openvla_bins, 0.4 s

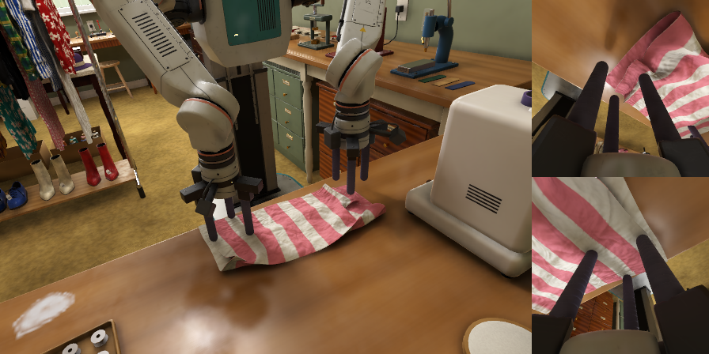R -70 101 653, 10 84 54, -80 38 -46, 67. L 187 7 710, 12 83 54, -18 56 -81, 54. Camera 1202, -10 -84 -54

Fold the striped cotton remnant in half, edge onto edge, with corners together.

127 127 130 128 128 128 148 137 135 138 128 111 115 119
